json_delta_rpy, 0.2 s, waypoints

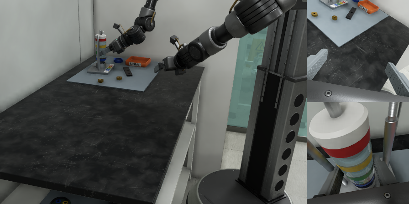R 483 -658 883, 68 -53 -50, -61 -79 0, 53. L 399 -150 935, -18 -85 -50, -98 18 4, 110. Base. Camera 1145 935 1348, -49 -78 -39, -86 51 4

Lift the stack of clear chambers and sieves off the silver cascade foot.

{"right": {"position": {"x": -0.2, "y": 0.2, "z": 0.9}, "rotation": {"roll": -0.1, "pitch": 0.0, "yaw": 0.0}, "grip": 0.41}, "left": {"position": {"x": -9.8, "y": 9.5, "z": -3.2}, "rotation": {"roll": -0.6, "pitch": -1.4, "yaw": -3.7}}}
